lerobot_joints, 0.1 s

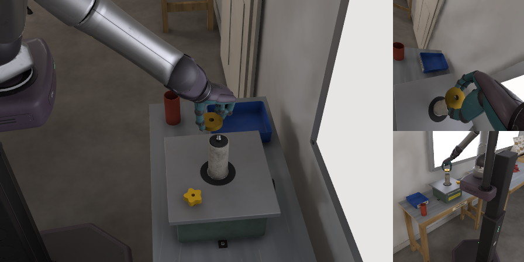R joints 55 46 38 106 21 19 -85, 526 -112 327, 0 0 -100, 83 56 0, 47, tips 15 13 124, 24 75 125, 6 75 125, -10 42 56, -22 42 51. Torso joints 874. Camera 338 -938 1098, 13 71 -69, 98 -19 -1
{"j1.pos": 55.5, "j2.pos": 46.1, "j3.pos": 37.9, "j4.pos": 105.7, "j5.pos": 21.2, "j6.pos": 19.1, "j7.pos": -84.6, "grip.pos": 49, "thumb_x.pos": 15.0, "thumb_y.pos": 12.6, "thumb_z.pos": 124.4, "index_x.pos": 23.8, "index_y.pos": 74.7, "index_z.pos": 125.2, "middle_x.pos": 6.0, "middle_y.pos": 74.9, "middle_z.pos": 125.2, "ring_x.pos": -10.3, "ring_y.pos": 42.3, "ring_z.pos": 56.2, "little_x.pos": -21.8, "little_y.pos": 41.8, "little_z.pos": 50.9, "t1.pos": 874.2}

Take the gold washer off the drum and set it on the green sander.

{"j1.pos": 55.3, "j2.pos": 48.5, "j3.pos": 40.9, "j4.pos": 116.1, "j5.pos": 26.2, "j6.pos": -0.4, "j7.pos": -80.7, "grip.pos": 34, "thumb_x.pos": 15.8, "thumb_y.pos": 29.8, "thumb_z.pos": 122.3, "index_x.pos": 22.7, "index_y.pos": 64.7, "index_z.pos": 123.3, "middle_x.pos": 6.0, "middle_y.pos": 66.0, "middle_z.pos": 123.0, "ring_x.pos": -10.5, "ring_y.pos": 42.5, "ring_z.pos": 56.0, "little_x.pos": -21.1, "little_y.pos": 41.0, "little_z.pos": 51.6, "t1.pos": 874.1}
